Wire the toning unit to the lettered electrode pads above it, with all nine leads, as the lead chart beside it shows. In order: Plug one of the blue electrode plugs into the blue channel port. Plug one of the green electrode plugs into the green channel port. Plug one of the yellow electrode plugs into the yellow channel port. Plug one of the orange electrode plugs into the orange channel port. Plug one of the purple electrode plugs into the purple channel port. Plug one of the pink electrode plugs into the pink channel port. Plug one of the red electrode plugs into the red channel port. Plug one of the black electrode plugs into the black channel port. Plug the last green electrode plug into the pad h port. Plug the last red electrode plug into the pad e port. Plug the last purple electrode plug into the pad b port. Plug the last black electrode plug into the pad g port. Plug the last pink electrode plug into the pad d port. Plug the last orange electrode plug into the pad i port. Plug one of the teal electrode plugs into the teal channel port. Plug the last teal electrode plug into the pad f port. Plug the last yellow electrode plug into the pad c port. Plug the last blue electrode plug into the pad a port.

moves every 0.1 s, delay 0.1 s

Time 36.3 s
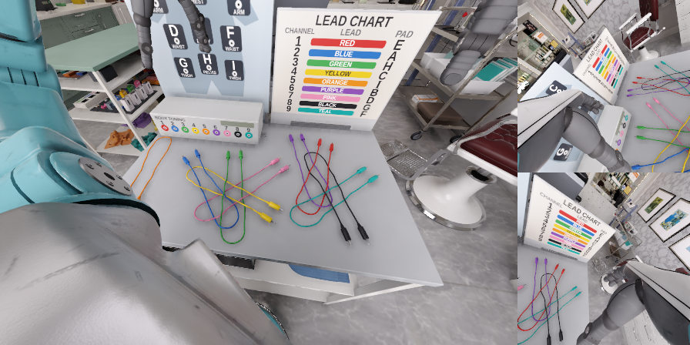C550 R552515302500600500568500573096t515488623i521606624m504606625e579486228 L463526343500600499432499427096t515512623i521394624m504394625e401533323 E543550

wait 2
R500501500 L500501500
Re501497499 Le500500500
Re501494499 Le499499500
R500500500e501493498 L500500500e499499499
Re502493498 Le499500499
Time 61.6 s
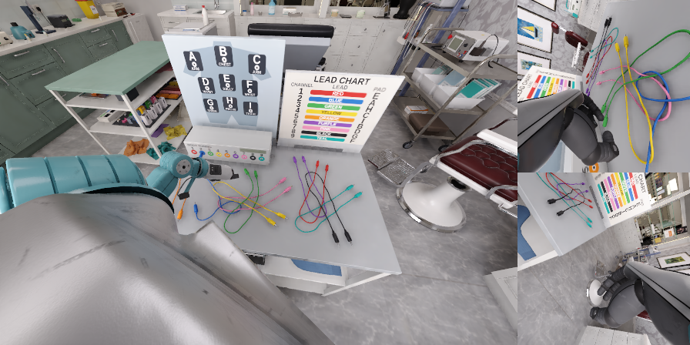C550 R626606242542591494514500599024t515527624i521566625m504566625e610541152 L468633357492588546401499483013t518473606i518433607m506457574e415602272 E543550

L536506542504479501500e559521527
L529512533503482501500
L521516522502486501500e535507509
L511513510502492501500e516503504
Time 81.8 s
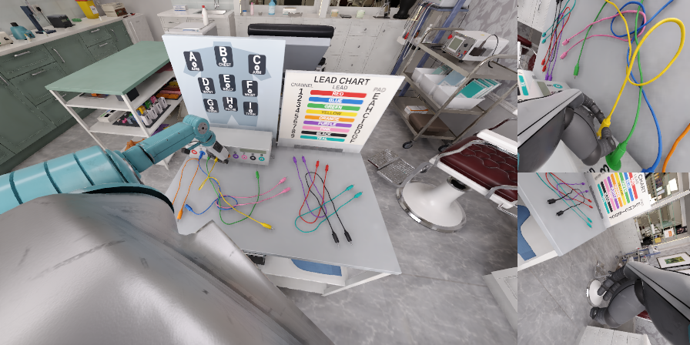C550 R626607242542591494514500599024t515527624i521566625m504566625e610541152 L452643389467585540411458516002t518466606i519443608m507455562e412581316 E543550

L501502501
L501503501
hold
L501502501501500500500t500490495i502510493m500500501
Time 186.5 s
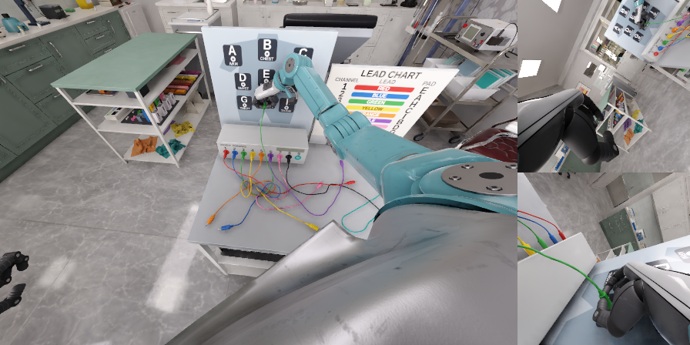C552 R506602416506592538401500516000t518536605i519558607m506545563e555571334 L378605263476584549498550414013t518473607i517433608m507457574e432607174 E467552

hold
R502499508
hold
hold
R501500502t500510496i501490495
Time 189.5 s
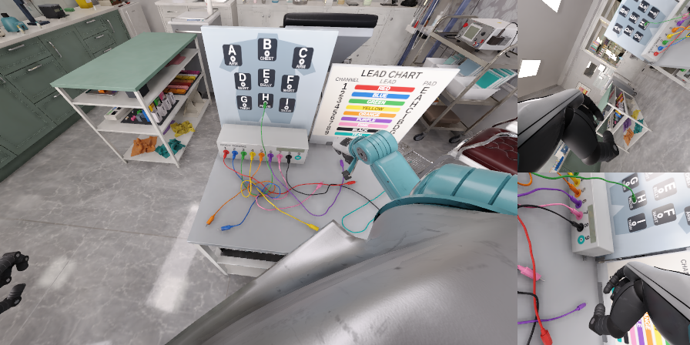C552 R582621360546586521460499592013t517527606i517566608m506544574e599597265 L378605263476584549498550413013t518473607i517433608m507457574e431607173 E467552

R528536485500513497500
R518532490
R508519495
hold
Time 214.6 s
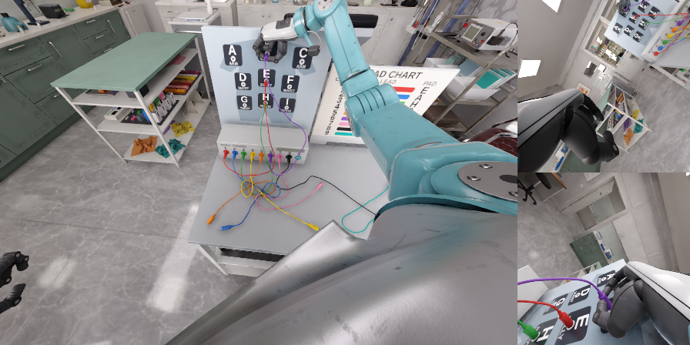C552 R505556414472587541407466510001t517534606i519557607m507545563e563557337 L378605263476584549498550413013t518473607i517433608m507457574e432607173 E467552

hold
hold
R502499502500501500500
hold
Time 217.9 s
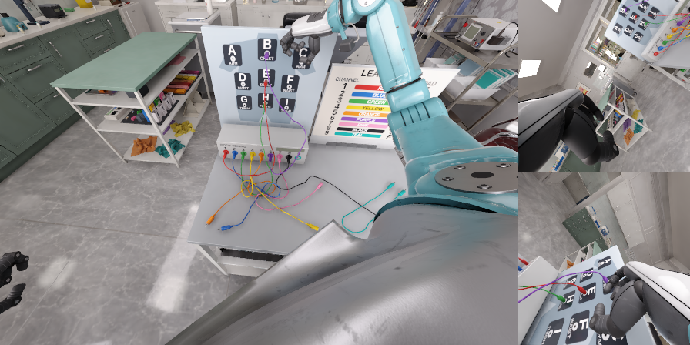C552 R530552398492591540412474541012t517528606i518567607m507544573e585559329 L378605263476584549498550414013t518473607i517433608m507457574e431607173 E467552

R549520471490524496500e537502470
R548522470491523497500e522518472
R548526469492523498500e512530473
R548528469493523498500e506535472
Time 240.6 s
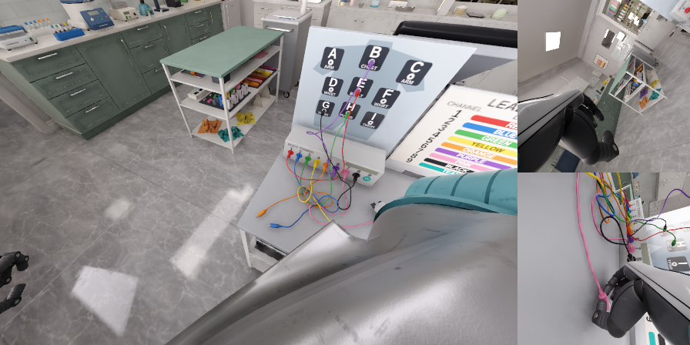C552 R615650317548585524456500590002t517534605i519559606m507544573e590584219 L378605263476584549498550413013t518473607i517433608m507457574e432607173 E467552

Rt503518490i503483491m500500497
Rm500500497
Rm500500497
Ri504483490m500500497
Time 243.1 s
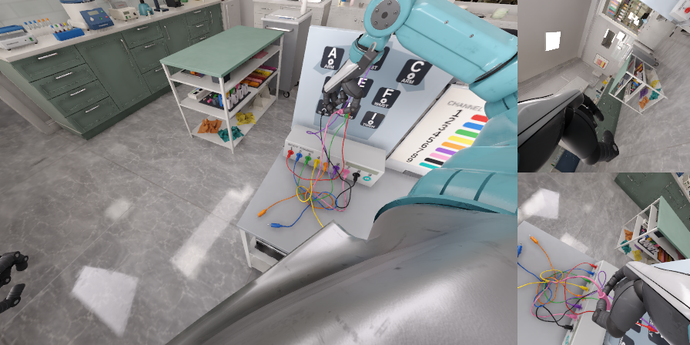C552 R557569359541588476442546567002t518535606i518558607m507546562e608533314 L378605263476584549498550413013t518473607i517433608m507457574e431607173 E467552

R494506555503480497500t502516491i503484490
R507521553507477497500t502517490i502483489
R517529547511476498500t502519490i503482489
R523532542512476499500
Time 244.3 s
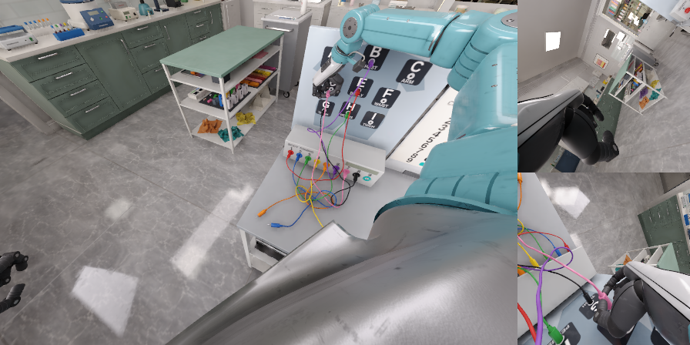C552 R564582402549586515416542536001t516536606i518558608m507546562e593525326 L378605263476584549498550413013t518473607i517433608m507457574e431607173 E467552

hold
Rm500500501
R501500501
R503499503
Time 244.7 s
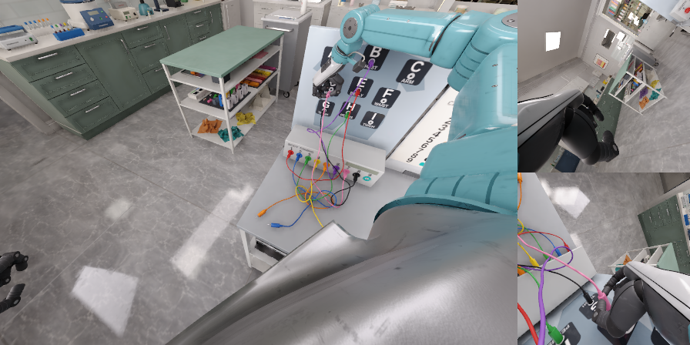C552 R564582402549586516417542536002t518535606i519558608m507546562e593525326 L378605263476584549498550413013t518473607i517433608m507457574e431607173 E467552

R503499504
R503499504
R503500505
R502500504
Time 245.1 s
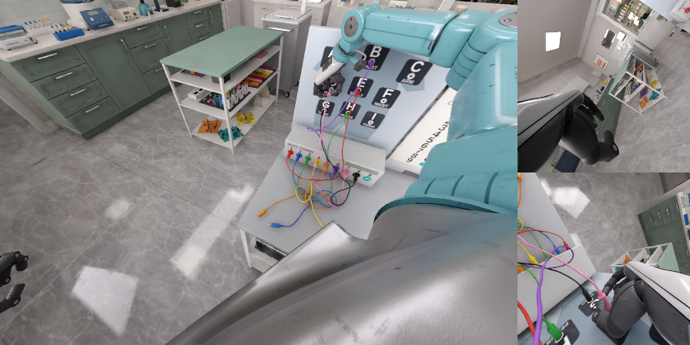C552 R565582404549586515417542536002t518535606i519558608m507546563e592525327 L378605263476584549498550413013t518473607i517433608m507457574e431607173 E467552

R501500503
R500501503t501509496i501490494
R500502503t501511495i502489493e496495502
R501503503t501513493i502487492e496494502
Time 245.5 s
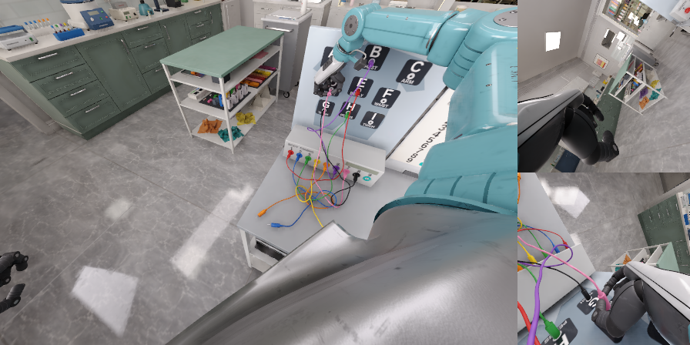C552 R565582405549586515416542536002t519535606i519558608m507546563e591525328 L378605263476584549498550413013t518473607i517433608m507457574e431607173 E467552

Rt501514492i503486491
R500502501t500510495i499490494m500500499
R500501502501500499500t500511495i499489494
R502499503502501498500t502513494i503487492
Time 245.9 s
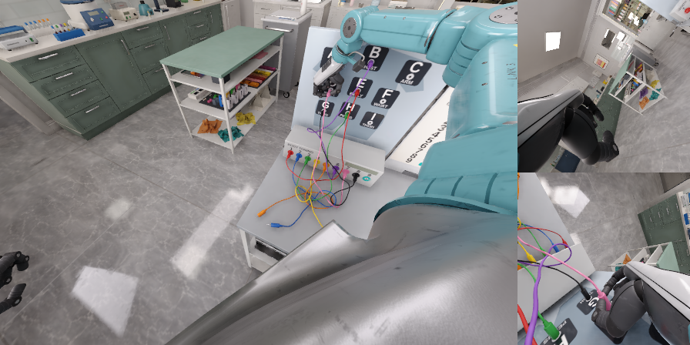C552 R565583406549586516417542536002t518535606i518558608m507546562e590524328 L378605263476584549498550413013t518473607i517433608m507457574e432607173 E467552

R503497503504501498500t501515492i503486491m500499501
R503498504504501498500t502517490i504484489
R503499504503500499500t502519489i504482487
hold
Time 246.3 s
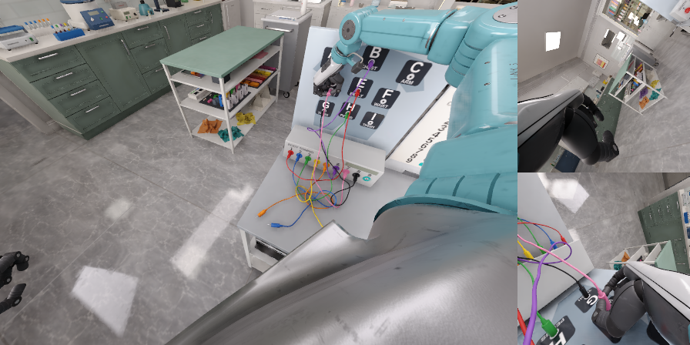C552 R566583407552583519418543538001t518535606i519558608m507545563e591523327 L378605263476584549498550413013t518473607i517433608m507457574e432607173 E467552

hold
hold
R505499504
R508498506
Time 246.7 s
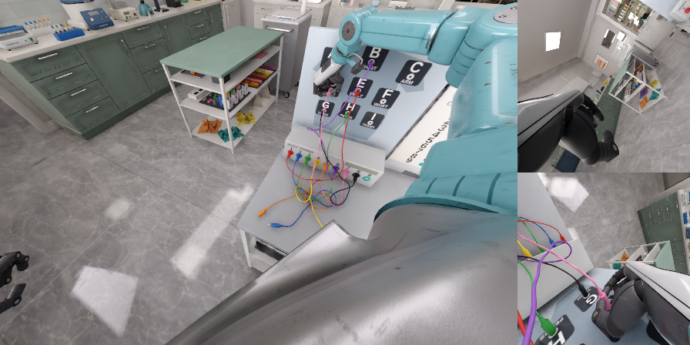C552 R566583407552583520418542538001t518535606i519558608m507545563e591524327 L378605263476584549498550413013t518473607i517433608m507457574e432607173 E467552

R509498507
R508498508
R508498510
R508499511
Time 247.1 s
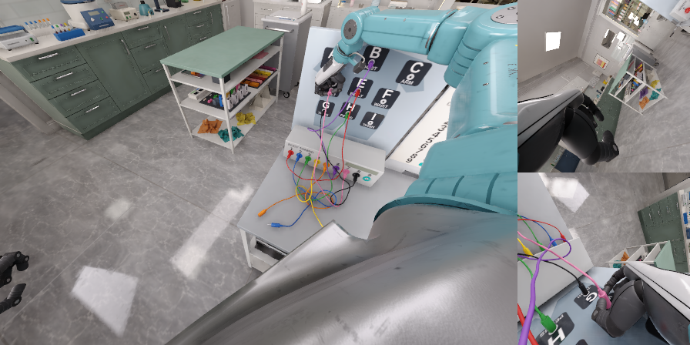C552 R567583408552583519418542538000t519536605i519558608m507545563e591524328 L378605263476584549498550414013t518473607i517433608m507457574e432607173 E467552

R507498508
hold
hold
R503499502t499513493i502485491
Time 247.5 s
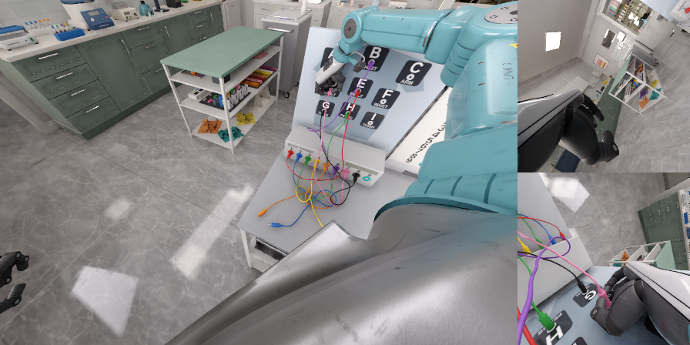C552 R568583409552583519418543538000t521537605i519559608m507545563e590524329 L378605263476584549498550414013t518473607i517433608m507457574e432607173 E467552

R499499499t500504498i501494498
R499499498t500499500i499500500
R500500499500501500500t500499500i499501500
R500500499t500498500i499501499
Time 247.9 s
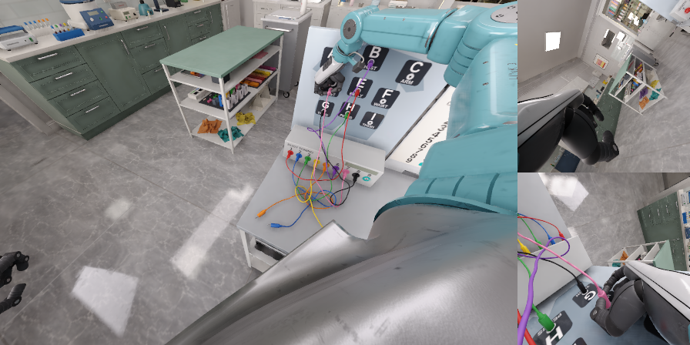C552 R567582409552583520418542539001t520536605i519560609m507545563e590523327 L378605263476584549498550413013t518473607i517433608m507457574e431607173 E467552

R499498500t500498501i500502499
R496492498t500494500i500506499m500500502
R490485496500499500500t498493501i499507499m500499506
R484480491502496499500t498495500i499504499
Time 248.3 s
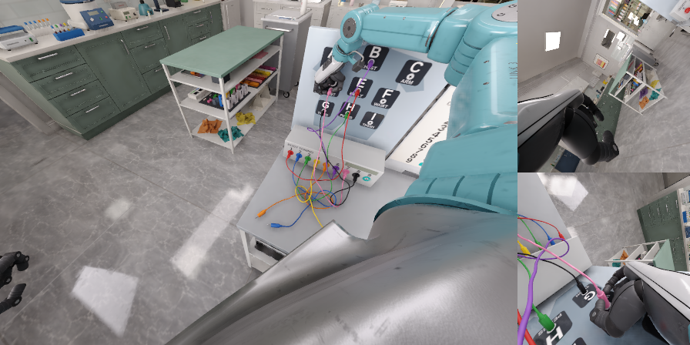C552 R566581408552583520418542539006t520533606i519563608m507545563e590523327 L378605263476584549498550413013t518473607i517433608m507457574e431607173 E467552

R481477486505492498500i499501500m500500506
R481479482510483498500m499500506
R481483480515475498500
R482487479517472499500
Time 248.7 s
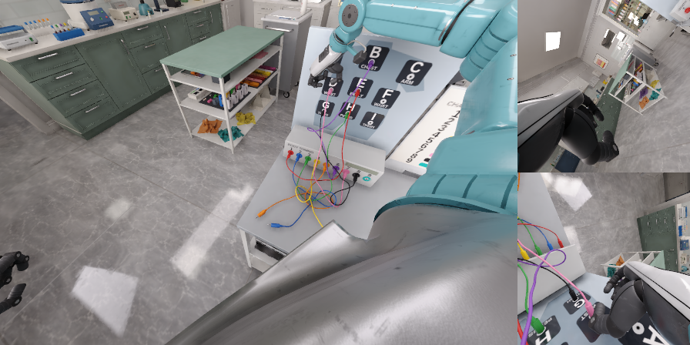C552 R559572403550579534414541531013t518528606i517567608m507544571e595521323 L378605263476584549498550413013t518473607i517433608m507457574e432607173 E467552

R483490479517471500500t499500501
R483495477515471501500m500500501
R483499475514470503500
R483504473512469504500
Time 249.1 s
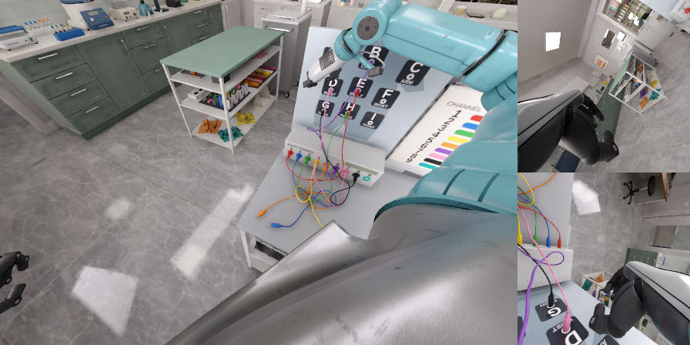C552 R550567395528566570407537502013t517528606i517567608m506544574e608534314 L378605263476584549498550413013t518473607i517433608m507457574e432607173 E467552

R482510471510469506500
R480517468507468507500e510534477
R479524464505468507500e507528479
R478530461502468506500
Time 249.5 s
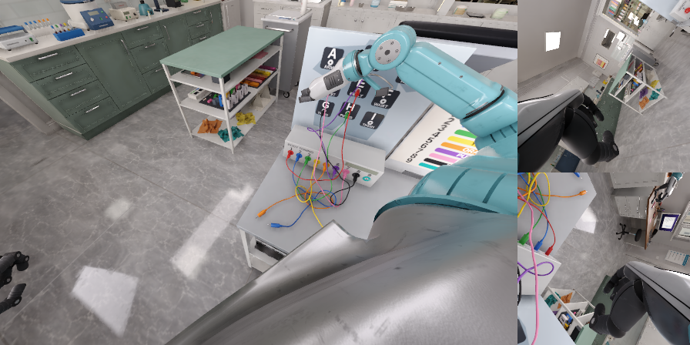C552 R540570383486554583412532464013t517528607i517567608m506543574e614551304 L378605263476584549498550413013t518473607i517433608m507457574e431607173 E467552

R477534460498468505500
R477537460495468504500
R477539460494470502500
R479537464494473500500
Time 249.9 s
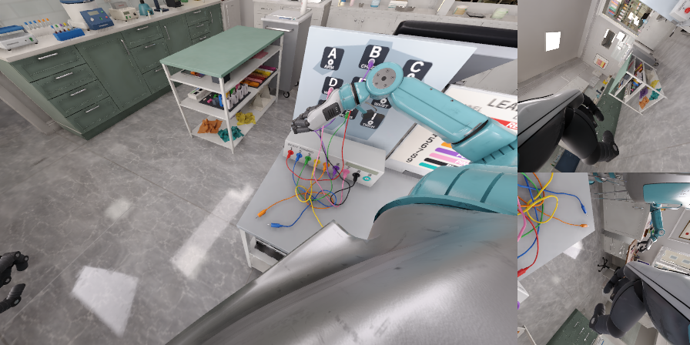C552 R529584365446552566436526427013t517528607i517567608m506543574e615559299 L378605263476584549498550413013t518473607i517433608m507457574e431607173 E467552

R482533469494477498500
R485530473495479497500
R488526477495482497500e488496519
R490523480496484496500e485522511
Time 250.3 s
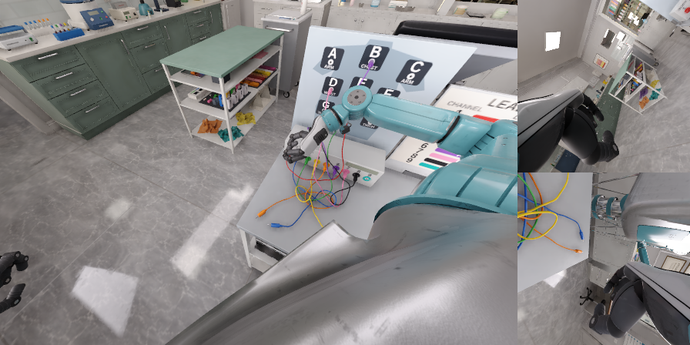C552 R520599349427557538467520408013t517528607i517567608m506543574e611554307 L378605263476584549498550413013t518473607i517433608m507457574e431607173 E467552

R489523480496484496500e481536507
R486528477495481494500e474540509
R481535471495475491500
R479538469495471488500
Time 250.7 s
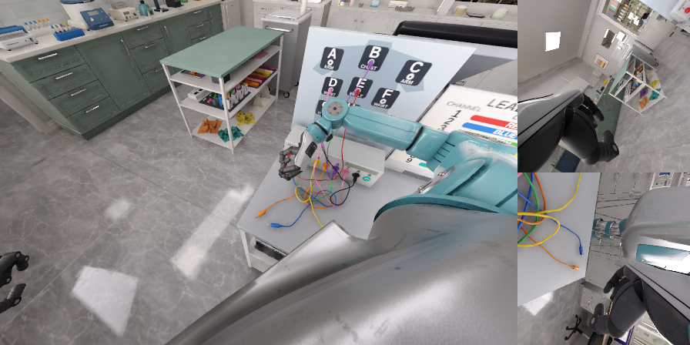C552 R515610339424564515493515401013t517528607i517567608m506543574e603567311 L378605263475584549498550413013t518473607i517433608m507457574e431607173 E467552

R479536471496470487500e450530520
R482533474498470486500e448522519
R484529478500469486500e447516517
R486527481502473487500e453508515
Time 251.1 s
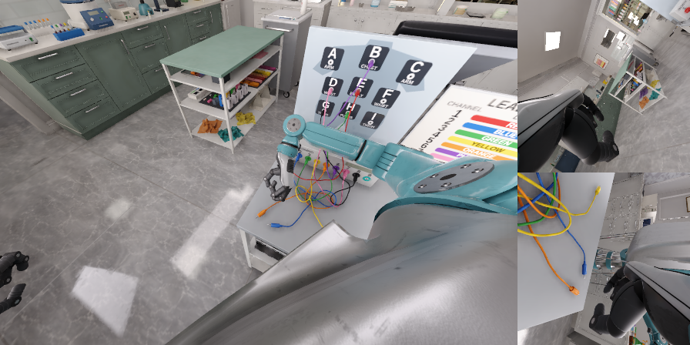C552 R507626325439576480538506408013t517528607i517567608m506543574e582581319 L378605263476584549498550413013t518473607i517433608m507457574e432607173 E467552

R489525485502480490500e464504511
R494519490502487494500e477502506
R497509495e490500503
R499502499500499499500
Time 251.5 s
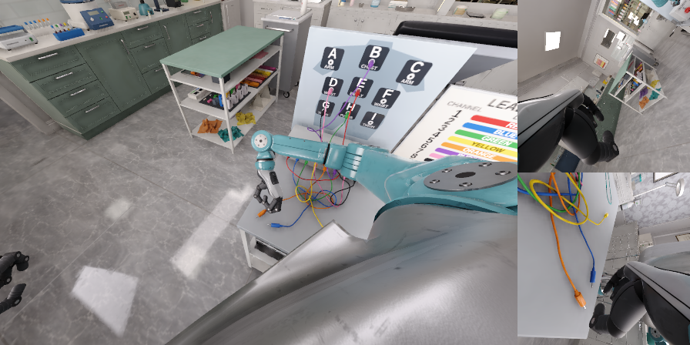C552 R503637318460584465566500425013t517528607i517567608m506543574e566583324 L378605263476584549498550413013t518473607i517433608m507457574e432607173 E467552

hold
R500500500
R500507500500501500500
R500520500500502500500
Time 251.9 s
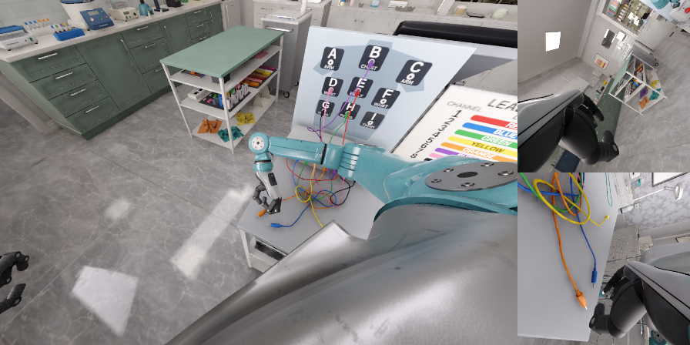C552 R503638318461585464567500425013t517528607i517567608m506543574e565583324 L378605263476584549498550413013t518473607i517433608m507457574e432607173 E467552

R500527500
R500526500
R500520501
R500514500
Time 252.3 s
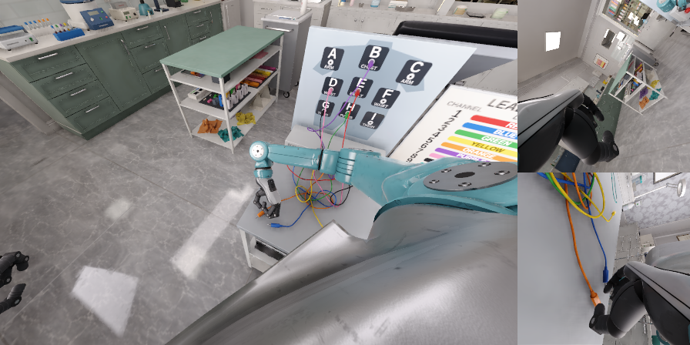C552 R503647318460585465565499424013t517528607i517567608m506543574e563586322 L378605263476584549498550413013t518473607i517433608m507457574e432607173 E467552

R500508500
R501504500501501500500
Rt501499500
Ri500499501
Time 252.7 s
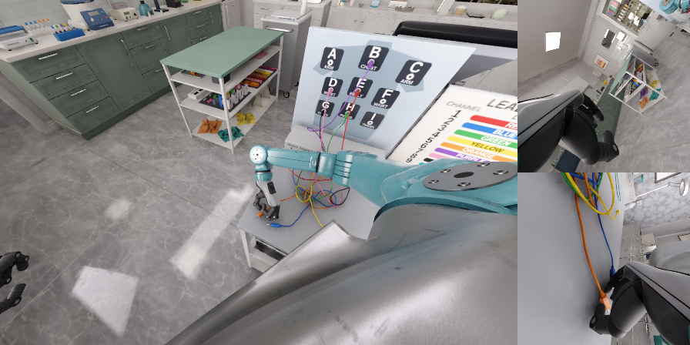C552 R503651318460585465565500424012t517528606i517567607m506543574e562587322 L378605263476584549498550413013t518473607i517433608m507457574e432607173 E467552

hold
Rt501504500i500496501
hold
hold
Rt500502501i500496501
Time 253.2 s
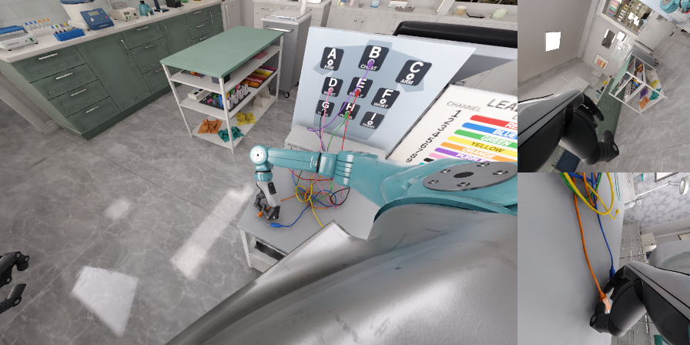C552 R503650318460585465565500424009t517530606i517565607m506543574e562587322 L378605263476584549498550413013t518473607i517433608m507457574e431607173 E467552

Ri500496501
Rt500502501i500496501
Ri501495500
Rt501502500
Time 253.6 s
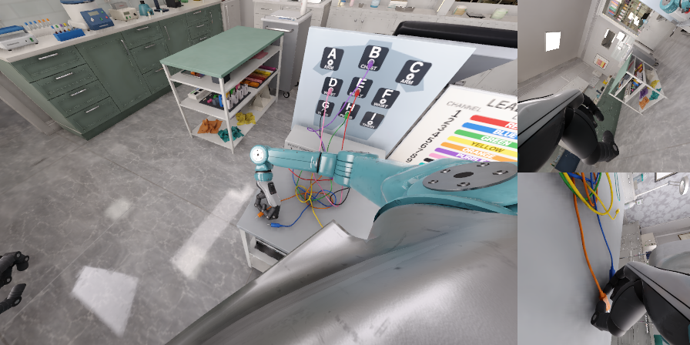C552 R503650318460585466565500424006t517532606i518563607m506543574e562587322 L378605263476584549498550413013t518473607i517433608m507457574e431607173 E467552

Rt501502500i501495501
Rt501502500
Rt501501499i500498500
Rt501509495i501492496m500500497
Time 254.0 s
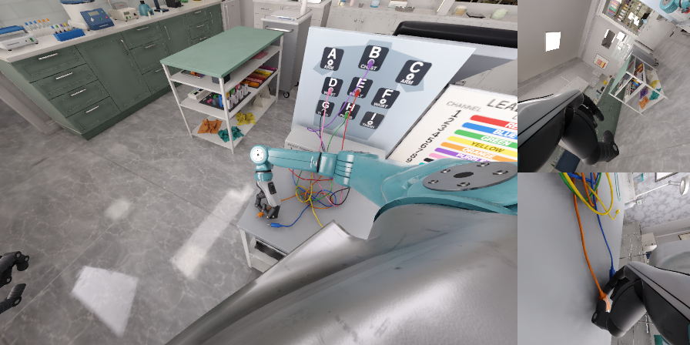C552 R503650318460585466565500424003t517534606i519560607m506543574e562587322 L378605263476584549498550414013t518473607i517433608m507457574e431607173 E467552

Rt503515491i503486491
Rt503517491i504484491m500500497
Rt503518490i504483490m500500497
Rm500500497
Rm500500497
